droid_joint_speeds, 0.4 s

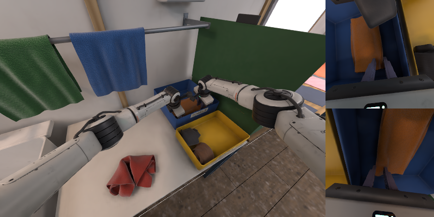R joints 81 13 -110 33 85 -58 -88, 709 -267 823, 32 -19 -93, 87 44 21, 28. L joints 64 -10 -69 41 50 -62 -18, 627 -104 823, 34 -25 -91, -88 -43 -21, 28. Torso joints 387. Base. Head 0 45. Camera 151 0 1358, 71 0 -71, 0 -100 0

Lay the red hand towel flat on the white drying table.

[0.14, 0.11, -0.15, 0.27, 0.07, -0.01, 0.13, 0.78, 0.06, 0.09, -0.09, 0.21, 0.07, -0.09, 0.13, 0.78, -0.001, 0.000, 0.000, 0.000, 0.00, 0.00]
